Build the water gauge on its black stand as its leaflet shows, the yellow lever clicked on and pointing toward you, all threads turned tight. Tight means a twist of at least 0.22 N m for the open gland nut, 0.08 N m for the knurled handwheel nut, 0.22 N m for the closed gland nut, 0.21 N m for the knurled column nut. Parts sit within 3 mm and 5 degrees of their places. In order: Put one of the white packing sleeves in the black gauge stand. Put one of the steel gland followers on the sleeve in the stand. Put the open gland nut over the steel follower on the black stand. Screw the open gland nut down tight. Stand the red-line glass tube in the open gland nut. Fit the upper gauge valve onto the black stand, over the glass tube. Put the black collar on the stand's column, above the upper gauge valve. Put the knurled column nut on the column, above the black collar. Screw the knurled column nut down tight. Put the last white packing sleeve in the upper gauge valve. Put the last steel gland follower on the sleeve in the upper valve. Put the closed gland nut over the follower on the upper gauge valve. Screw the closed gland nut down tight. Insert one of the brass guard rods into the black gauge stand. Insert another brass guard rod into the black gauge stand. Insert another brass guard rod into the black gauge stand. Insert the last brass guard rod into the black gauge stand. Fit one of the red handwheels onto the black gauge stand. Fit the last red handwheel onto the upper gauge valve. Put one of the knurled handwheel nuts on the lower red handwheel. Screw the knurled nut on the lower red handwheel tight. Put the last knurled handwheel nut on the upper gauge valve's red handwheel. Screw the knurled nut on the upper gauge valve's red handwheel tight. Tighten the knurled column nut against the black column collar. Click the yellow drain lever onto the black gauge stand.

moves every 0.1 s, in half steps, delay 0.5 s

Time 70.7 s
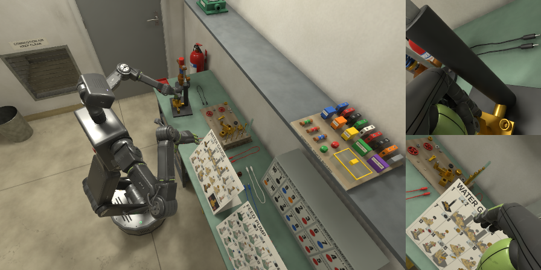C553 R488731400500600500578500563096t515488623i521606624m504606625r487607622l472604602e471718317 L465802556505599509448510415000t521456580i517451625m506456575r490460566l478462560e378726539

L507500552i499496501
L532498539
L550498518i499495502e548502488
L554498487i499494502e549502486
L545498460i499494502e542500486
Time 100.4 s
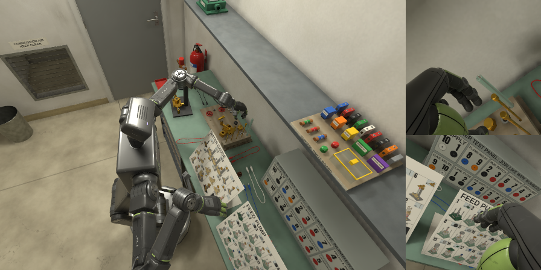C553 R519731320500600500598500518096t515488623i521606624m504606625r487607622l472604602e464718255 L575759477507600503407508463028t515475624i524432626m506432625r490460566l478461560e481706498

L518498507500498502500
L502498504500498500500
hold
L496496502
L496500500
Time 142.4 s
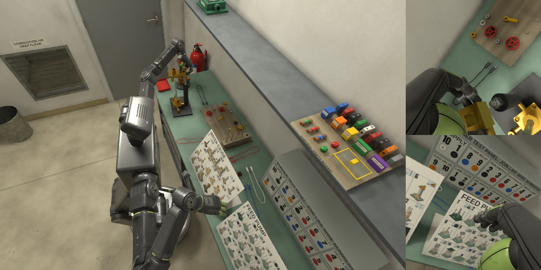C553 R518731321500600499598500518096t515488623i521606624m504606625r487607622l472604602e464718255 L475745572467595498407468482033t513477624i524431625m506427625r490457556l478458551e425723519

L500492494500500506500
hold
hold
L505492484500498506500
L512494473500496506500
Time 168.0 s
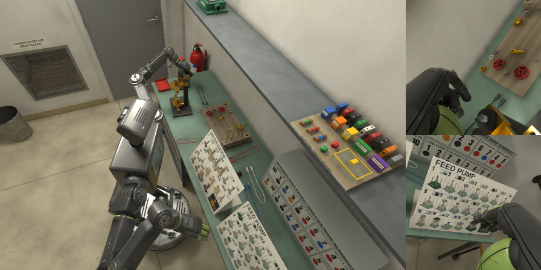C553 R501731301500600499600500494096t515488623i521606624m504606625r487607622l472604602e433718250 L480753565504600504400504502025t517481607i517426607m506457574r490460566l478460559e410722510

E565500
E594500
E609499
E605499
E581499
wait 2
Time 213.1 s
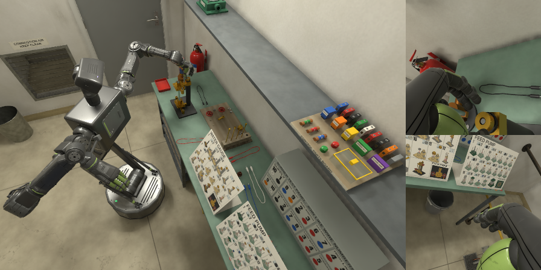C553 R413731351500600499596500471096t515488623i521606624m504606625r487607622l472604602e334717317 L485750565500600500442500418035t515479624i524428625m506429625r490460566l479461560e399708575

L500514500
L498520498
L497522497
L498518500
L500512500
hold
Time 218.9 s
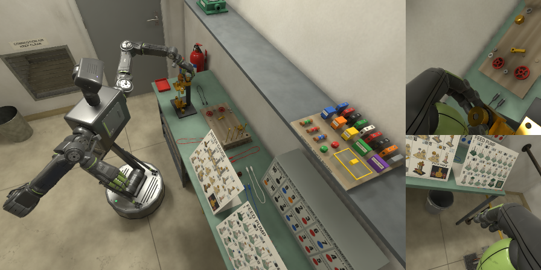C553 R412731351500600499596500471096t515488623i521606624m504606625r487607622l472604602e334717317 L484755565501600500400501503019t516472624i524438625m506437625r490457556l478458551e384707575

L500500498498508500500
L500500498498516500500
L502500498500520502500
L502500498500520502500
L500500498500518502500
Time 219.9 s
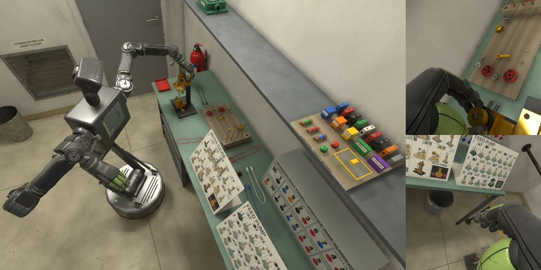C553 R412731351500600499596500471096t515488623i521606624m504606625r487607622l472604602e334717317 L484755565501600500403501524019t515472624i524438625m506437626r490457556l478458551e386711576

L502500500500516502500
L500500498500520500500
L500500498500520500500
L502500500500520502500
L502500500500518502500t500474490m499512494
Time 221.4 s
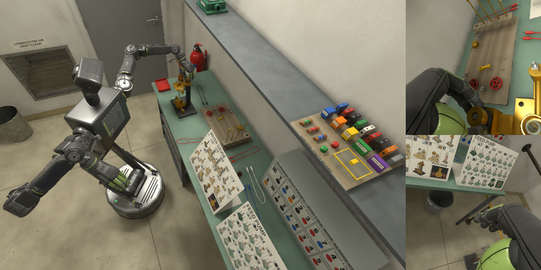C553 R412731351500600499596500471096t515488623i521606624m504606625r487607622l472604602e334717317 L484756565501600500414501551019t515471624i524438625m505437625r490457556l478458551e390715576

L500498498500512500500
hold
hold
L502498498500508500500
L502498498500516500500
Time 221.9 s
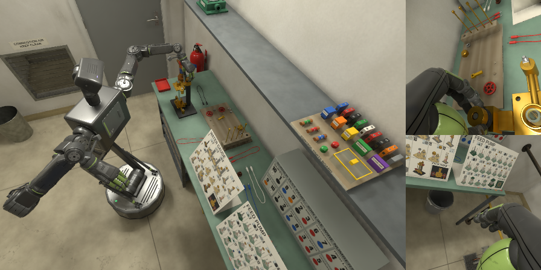C553 R412731351500600499596500471096t515488623i521606624m504606625r487607622l472604602e334717317 L484756565500600500424500565019t515471624i524437625m505437625r490457556l478458551e394717577

L500498498500518502500
L500498498500518502500
L500498498500520500500
L500498498500518500500
L500498498500512500500t498475492i497513496m501513495
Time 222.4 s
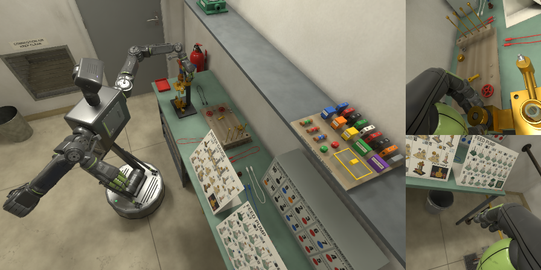C553 R412731351500600499596500471096t515488623i521606624m504606625r487607622l472604602e334717317 L484756565501600500429500570019t516471624i524437625m505437625r490457556l478458551e396717577

hold
hold
hold
hold
hold
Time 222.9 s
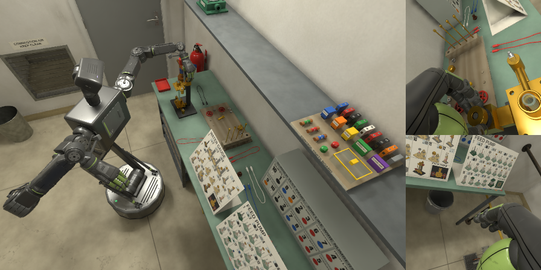C553 R412731351500600499596500471096t515488623i521606624m504606625r487607622l472604602e334717317 L484756565500600500440501580019t515471624i524437625m505437625r490457556l478458551e400719576

L500500498
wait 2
L501500496500508502500
L501500496500516502500
L500500498500520500500
L500500498500520500500
L500500498500520500500
L501500496500518500500
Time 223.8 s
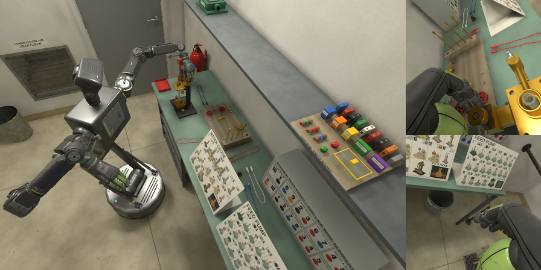C553 R412731351500600499596500471096t515488623i521606624m504606625r487607622l472604602e334717317 L484756565501600500441501581019t515471625i524437625m506437626r490457556l478458551e400719576

L500500498500512502500
L500500498
hold
hold
L500500498502508500500
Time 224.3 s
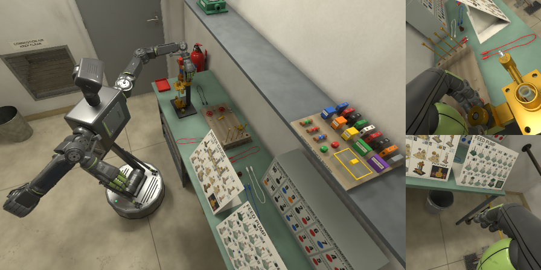C553 R412731351500600499596500471096t515488623i521606624m504606625r487607622l472604602e334717317 L484756565501600500455501589019t515472625i524438625m506437626r490457556l478458551e405721575

L500500498500516500500
L500500498500518500500
L500500498500520500500
L500500498500520500500
L500500498500518502500
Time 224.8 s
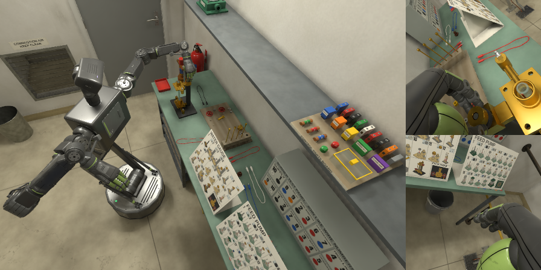C553 R412731351500600499596500471096t515488623i521606624m504606625r487607622l472604602e334717317 L484756565500600500459500591019t515472625i524438625m506437626r490457556l478458551e407721575

hold
L500500498502504500500
hold
hold
Lt499487496i498507498m500506497
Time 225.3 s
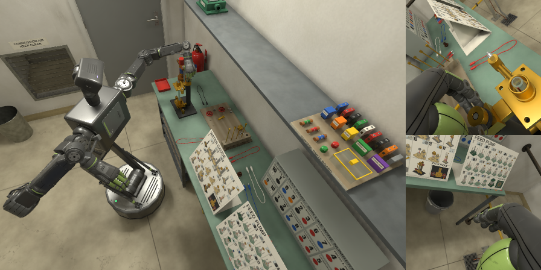C553 R412731351500600499596500471096t515488623i521606624m504606625r487607622l472604602e334717317 L484756565500600499475501597019t515472625i524438625m506437626r490457556l478458551e412723574

Lt501500500i500500501m500501500
Lt500502500i500498500m500498500
Lt500504500i500496500m500496500
Lt500507500i500491499m500490500r500501502l500501501
Lt499507500i500491500m500492500r501503503l501503503
Lt500504500i500495500m500495500r500502506l501502505
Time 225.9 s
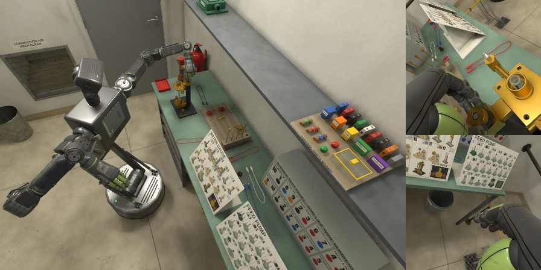C553 R412731351500600499596500471096t515488623i521606624m504606625r487607622l472604602e334717317 L484756565500600500478500598021t515473625i524437626m506437626r490457556l478458551e412723574

Lt500500499r500501504
L498496498500482500500t500498500r500500503l500500503
L498498498500452500500r500500502l500499503
L498498500500432500500t500499500r500500502
L496496499500424498500r500500502l500500502
L496496499500422498500r500500502
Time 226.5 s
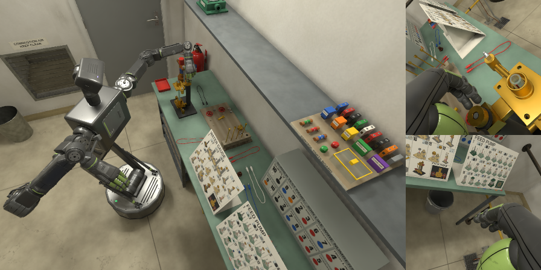C553 R413731351500600499596500471096t515488623i521606624m504606625r487607622l472604602e334717317 L484756565500600500478500598038t515480625i524428626m506428626r490460560l479461554e412723574

L498498500500424500500r500500502l500500501e438474502
L500498498500424500500r500500502l501500501
L500498498502424498500
L500498500502424498500
L500496498500424500500e477460491
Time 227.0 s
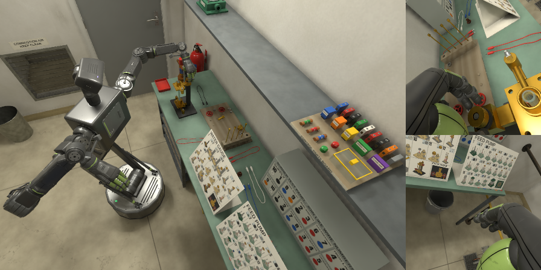C553 R413731351500600499596500471096t515488623i521606624m504606625r487607622l472604602e334717317 L484756565500600500432500574035t515478624i524428626m506428626r490460564l478460558e395716576

L498496498500424500500
L500496498500424498500
L502498498500422498500
L502498498500422500500e535496500
L502498500500424500500
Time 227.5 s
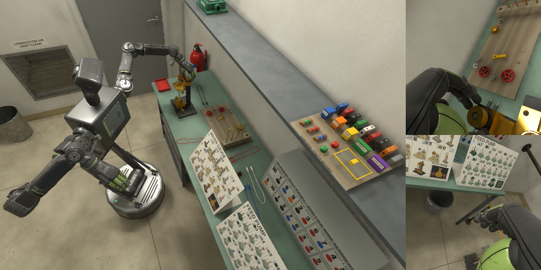C553 R412731351500600499596500471096t515488623i521606624m504606625r487607622l472604602e334718317 L484756565500600501401500511035t515478624i524428626m506428626r490460566l479461559e385706575

L500498500500424498500
L500498500500440498500
L500498498500470500500
hold
hold
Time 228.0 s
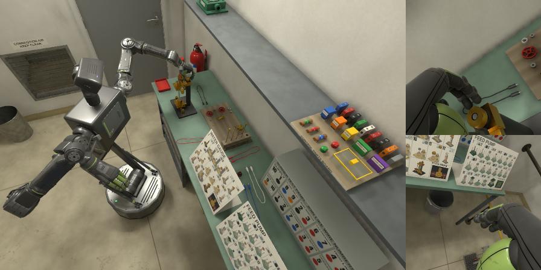C553 R412731351500600499596500471096t515488623i521606624m504606625r487607622l472604602e334718317 L484756565500600500418500443035t515478624i524428626m506428626r490460566l479461559e392702574

hold
hold
Lt500496500i500506500m500506500
hold
Lt500496500i500506500m500506500
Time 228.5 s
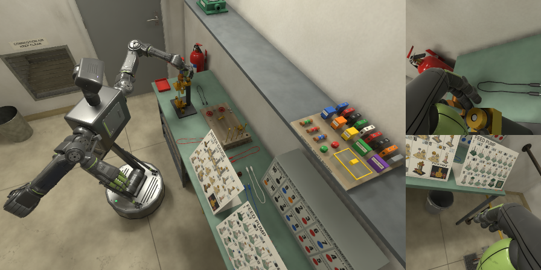C553 R413731351500600499596500471096t515488623i521606624m504606625r487607622l472604602e334718317 L484756565500600500442500418035t515478624i524428626m506428626r490460566l479461559e398704574

Lt500496500i500506500m500506500
Lt500501500i500506500m500506500
Li500506500m500506500
Lt500498500i499502500m500502499
Lt501487497i499505498m500505497r500500499l500500499
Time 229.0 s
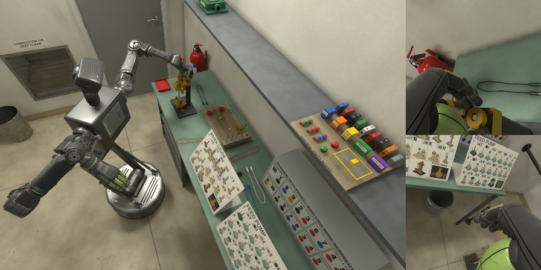C553 R413731351500600499596500471096t515488623i521606624m504606625r487607622l472604602e334718317 L484756565500600500442500419026t515475624i524434626m506433626r490460566l479461559e398704574

Lt502477494i498508497m500509496r500500497l500500497
Lt502472490i498512495m500512494
Lt501481495i498508497m500510496r500500497
Lt500483495r500500497l501499498
Ll501499498
Lr500500497l501499498
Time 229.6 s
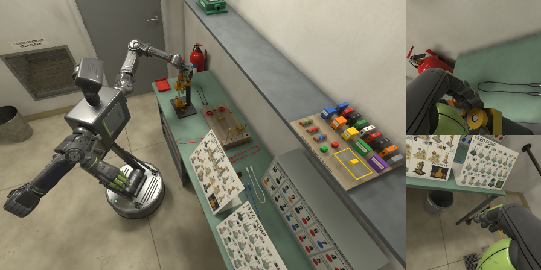C553 R413731351500600499596500471096t515488623i521606624m504606625r487607622l472604602e334718317 L484756565500600500442500419021t516474624i524438626m506436626r490460565l479461559e398704574

Lr500500497l500500498
hold
Lr500499497l500500498
hold
hold
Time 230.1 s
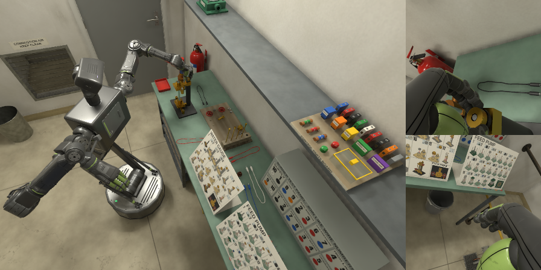C553 R413731351500600499596500471096t515488623i521606624m504606625r487607622l472604602e334718317 L484756565500600500442500419020t516473624i524438625m506437626r490460560l479460555e398704574

Lr499499499l500499499
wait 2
L498498502500508500500r500498499
L498498502500516500500
L498498500500518500500
L498498500500518500500t499480494i499510497
L500498500500520500500t499478493i499511496m499511495
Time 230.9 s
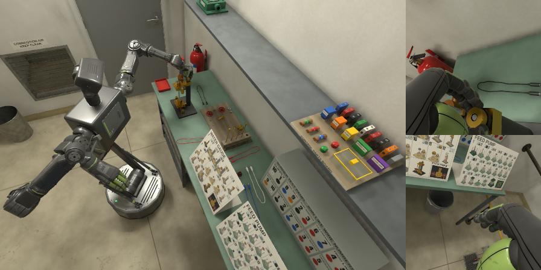C553 R413731351500600499596500471096t515488623i521606624m504606625r487607622l472604602e334718317 L484756565500600500442500419020t516473624i524438625m506437626r490458556l478459551e398704574

L500498500500518500500t499475492i498512496m499512495
hold
L500498500500504500500
hold
hold
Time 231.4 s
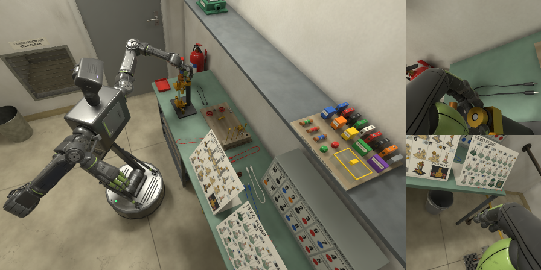C553 R412731351500600499596500471096t515488623i521606624m504606625r487607622l472604602e334718317 L484756565500600500430500429020t517473624i524438625m506437625r490457556l478458551e394702574

L500498500500508500500t498476492
L500498500500516500500
L500498500498518500500
L500498500498518500500
L500498500500520500500t497476491
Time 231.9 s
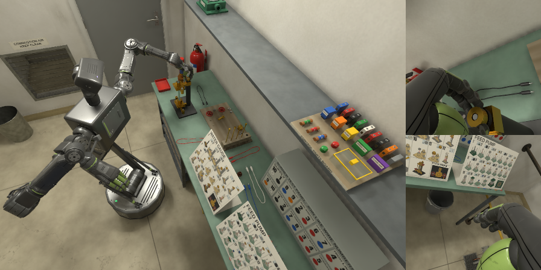C553 R412731351500600500596500471096t515488623i521606624m504606625r487607622l472604602e334718317 L484756565500600500426500432019t517472624i524438625m505437625r490457556l478458551e393702574

L500498500500518500500
L500498500500510500500
hold
Lt496476492
hold
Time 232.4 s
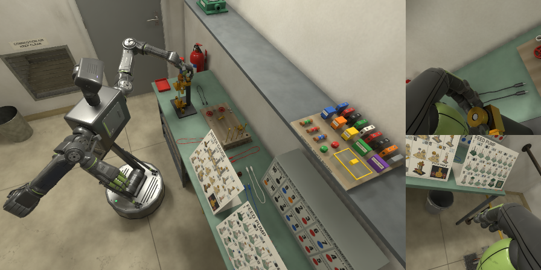C553 R412731351500600500596500471096t515488623i521606624m504606625r487607622l472604602e334718317 L484756565500600500416500445019t517472624i524438625m505438625r490457556l478458551e389701573

L500498500500502500500
L500498500500510500500t495476492m501511495
L500498500500516500500
L500498500498518500500
L500498502500520500500
L500498502500520500500
L500498502500518500500
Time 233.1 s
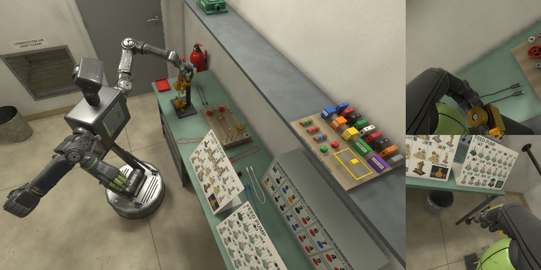C553 R412731351500600500596500471096t515488623i521606624m504606625r487607622l472604602e334718317 L484756565500600500413500451019t517472624i524438625m505438625r490457556l478458551e388701573

hold
L500498502500504500500
hold
hold
L500498502500508500500
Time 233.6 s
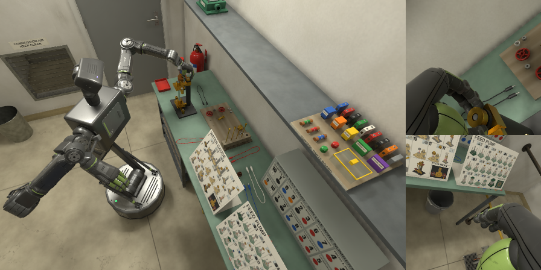C553 R412731351500600500596500471096t515488623i521606624m504606625r487607622l472604602e334718317 L484756565500600500406500467019t515472624i524438625m506438625r490457556l478458551e386701573

L500498502500516500500
L500498500500518502500
L500498500498518502500
L500498500498520500500
L500498500500518500500
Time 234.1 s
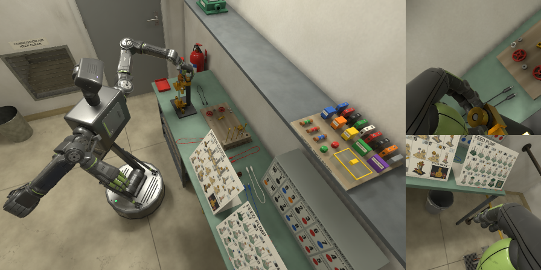C553 R412731351500600500596500471096t515488623i521606624m504606625r487607622l472604602e334718317 L484756565501600500404501470019t515472624i524438625m506438625r490457556l478458551e385702573

L500498500500512500500
hold
hold
L500498500500508500500
L500498500500516500500
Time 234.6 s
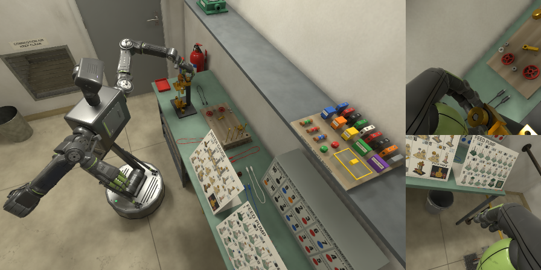C553 R412731351500600500596500471096t515488623i521606624m504606625r487607622l472604602e334718317 L484756565500600500401500487019t515472624i524438625m506438625r490457556l478458551e385703574

L500500500500520502500
L500500500500520502500
L500500500500520500500
L500498498500518500500
L500498498500512500500
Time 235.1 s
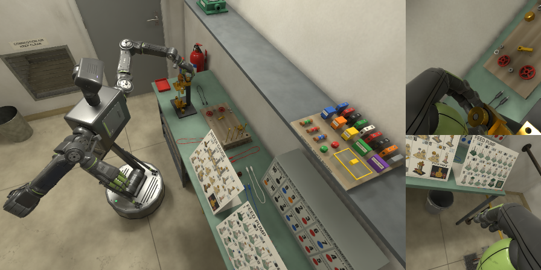C553 R412731351500600500596500471096t515488623i521606624m504606625r487607622l472604602e334718317 L484756565501600500400501494019t515472624i524438625m506438625r490457556l478458551e384704574

hold
hold
hold
hold
L500500498
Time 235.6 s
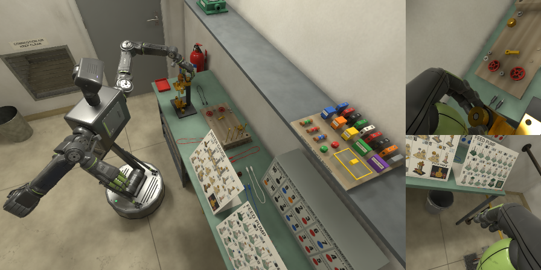C553 R412731351500600499596500471096t515488623i521606624m504606625r487607622l472604602e334718317 L484756565500600500400500509019t515472624i524438626m506438625r490457556l478458551e385707575

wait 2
L500500498498508502500
L500500498498516502500
L501500496500520500500
L501500496500520500500
L501500496500520502500
L501500496500520502500
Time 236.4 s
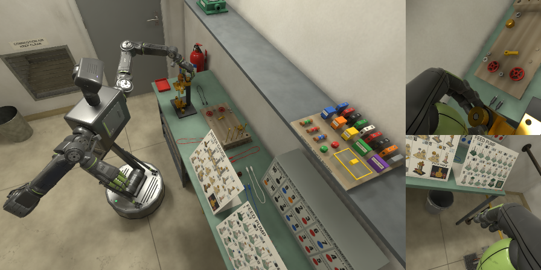C553 R412731351500600499596500471096t515488623i521606624m504606625r487607622l472604602e334718317 L484756565501600500400501510019t515472624i524438626m506438625r490457556l478458551e385707575

hold
Lt496475491m500509496
hold
hold
L501500496500510500500
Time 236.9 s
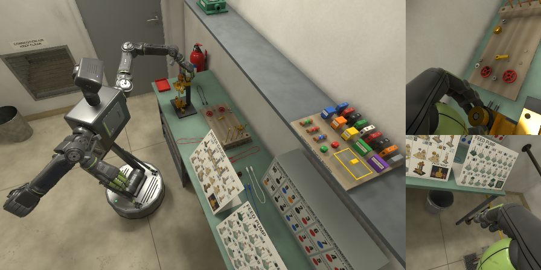C553 R412731351500600499596500471096t515488623i521606624m504606625r487607622l472604602e334718317 L484756565500600500404500526019t515472624i524438626m505438625r490457556l478458551e387710576

L501500496500518500500
L501500496498520502500
L501500496498520502500
L499500494500520500500
L499500494500520500500
L499500494500514502500t494476491i498515495
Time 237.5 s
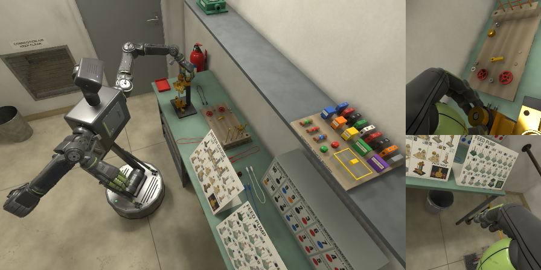C553 R412731351500600499596500471096t515488623i521606624m504606625r487607622l472604602e334718317 L484756565501600500406501533019t515472624i524437626m505439625r490457556l478458551e387711576

hold
Lt501478492m501507497
hold
Lt502483495i498511497m501505498
Lt501494499i499504499m500502499
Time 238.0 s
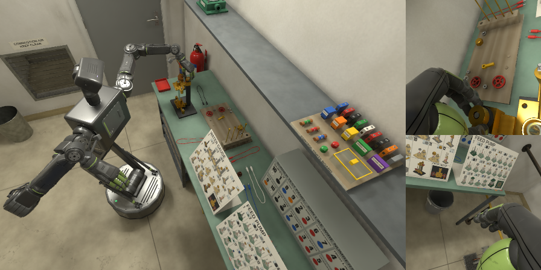C553 R412731351500600499596500471096t515488623i521606624m504606625r487607622l472604602e334718317 L484756566501600500412501548018t513471624i524436626m504440625r490457556l478458551e390713576

Lt500501500i500499500m500499500
Lt499503500i500497500m500497500
Lt500504500i500495500m500495500
Lt503507500i500491500m500489500r500502504l500501502
Lt506507501i500494500m501488500r500501503l500502505
Lt505504500m501493500r500502507l500501504
Lt503500500m501499500r500500504
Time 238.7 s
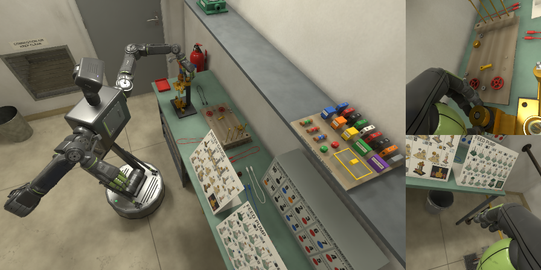C553 R413731351500600499596500471096t515488623i521606624m504606625r487607622l472604602e334718317 L484756565501600500413501549020t509473624i524436626m505439625r490457556l478458551e390714576

Lt501498500i499500500r500501503l501501503
Lr500500502
Lr500500502l501501503
Lr500500502
Lr500500502
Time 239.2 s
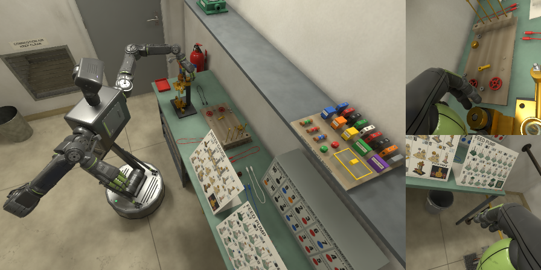C553 R412731351500600499596500471096t515488623i521606624m504606625r487607622l472604602e334718317 L484756565500600500413500549038t514480624i524428626m506427625r490459561l478460555e390714576

Ll500500501
L500496498500496500500r500501501
L500496498500474500500
L498496500502452500500
L498496500502442500500
L498496498500444498500
L501496496500466498500
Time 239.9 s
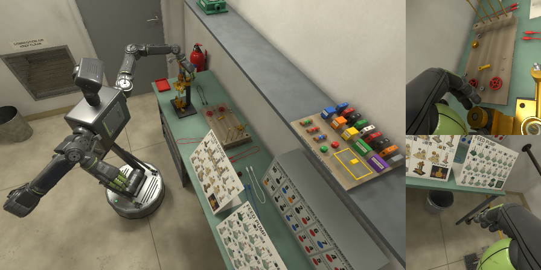C553 R412731351500600499596500471096t515488623i521606624m504606625r487607622l472604602e334718317 L484756565500600500412500548035t515478624i523428626m506428625r490459566l479461559e390713576

L500496498500488500500
L500500500
L500500500
hold
hold
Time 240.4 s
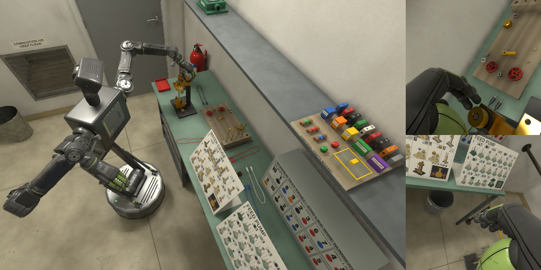C553 R412731351500600499596500471096t515488623i521606624m504606625r487607622l472604602e334718317 L484755565500600500400500507035t515478624i523428626m506428625r490460566l479461560e385706575

Lt500496500i500506499m500504500
hold
Lt500496500i500505500m500504500
Lt500496500i500504500m500504500
Lt500501500i500503500m501504500
Li500505500m501504500
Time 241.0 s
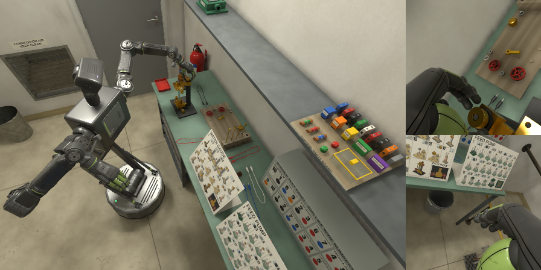C553 R412731351500600499596500471096t515488623i521606624m504606625r487607622l472604602e334718317 L484755565500600500400500506033t515478624i523429626m506429625r490460566l479461560e385706575

Lm500504500
Li500499500m500505500
Lt501486497i499505498m499505498r500500499l500500499
Lt503473492i498511496m499510495r500500497l501500497
Lt504463486i498517494m499515492
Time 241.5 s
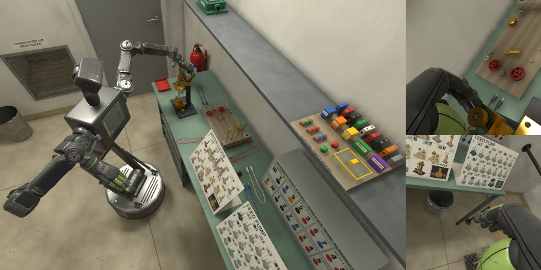C553 R412731351500600499596500471096t515488623i521606624m504606625r487607622l472604602e334718317 L484755565500600500400500506025t515476624i523436625m507435625r490460566l479461560e385706575

Lt504466486m499516492r500500497
Lt504466486i498518494m500518492r500500497l501499497
Lt505466486
Li496518493m500518491r500500497
Lr500500497l500500498
hold
